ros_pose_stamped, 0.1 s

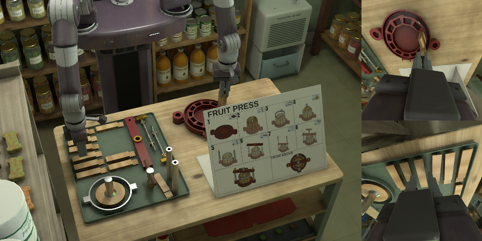R 463 -291 935, 0 1 -100, -100 -1 0, 31. L 431 253 1022, -1 0 -100, 30 96 0, 7. Base. Camera 1648 -334 2173, -68 23 -69, 32 95 1
right_pose: {position: {x: 0.4628, y: -0.2912, z: 0.9345}, orientation: {x: -0.711, y: 0.703, z: 0.002, w: 0.002}}
right_gripper: {position: 0.0310}
left_pose: {position: {x: 0.4308, y: 0.2527, z: 1.0219}, orientation: {x: -0.150, y: -0.989, z: 0.000, w: 0.003}}
left_gripper: {position: 0.0070}
base: {forward: 0.0000, left: 0.0000, turn_left: 0.000}

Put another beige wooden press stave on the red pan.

right_pose: {position: {x: 0.4636, y: -0.2913, z: 0.9257}, orientation: {x: -0.711, y: 0.703, z: 0.001, w: 0.002}}
left_pose: {position: {x: 0.4313, y: 0.2543, z: 1.0171}, orientation: {x: -0.150, y: -0.989, z: 0.000, w: 0.003}}
left_gripper: {position: 0.0000}
